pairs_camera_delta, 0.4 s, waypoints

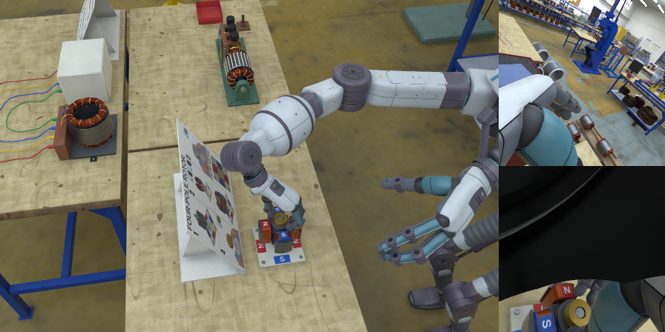R 92 147 1333, 1 64 77, 87 37 -32, 44, tips 21 25 153, 34 90 154, 9 90 155. L 250 88 832, -83 19 52, 21 -76 61, 119, tips 21 14 152, 30 -130 154, 6 -130 154. Base. Camera 1267, 0 -65 -76

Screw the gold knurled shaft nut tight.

R: position x=+0 y=+0 z=+0 rotation rx=+0.1 ry=+1.0 rz=+1.2 grip=-19 thumb thumb_x=+0 thumb_y=+11 thumb_z=+0 index index_x=+0 index_y=-11 index_z=+0 middle middle_x=+0 middle_y=-8 middle_z=+0 | L: position x=+0 y=+0 z=+0 thumb thumb_x=+0 thumb_y=+0 thumb_z=+0 | base forward=+0 left=+0 turn_left=+0.0
